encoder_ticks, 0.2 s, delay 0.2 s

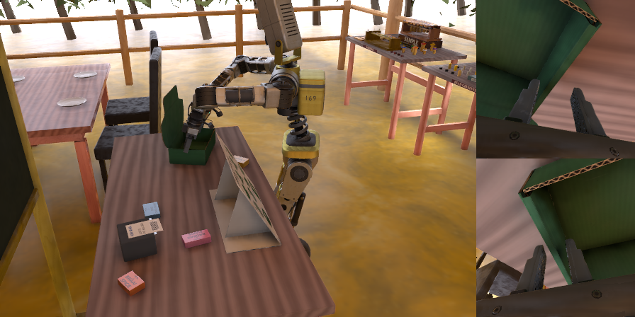R joints 84 34 -106 99 63 -71 76, 494 -146 77, 31 -8 -95, 6 100 -7, 28. L joints 96 26 -118 99 69 -67 98, 492 123 91, 33 12 -94, -28 96 3, 43. Torso joints 462. Base. Camera -50 1798 906, 16 -88 -45, -99 -17 -2
3009,2434,845,3177,2761,1242,2918,28,3136,2344,704,3179,2828,1290,3158,43,462,0,0,2048

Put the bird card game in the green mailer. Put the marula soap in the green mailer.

3049,2389,904,3250,2873,1130,3043,68,3176,2471,730,3191,2884,1210,3340,83,462,0,0,2048
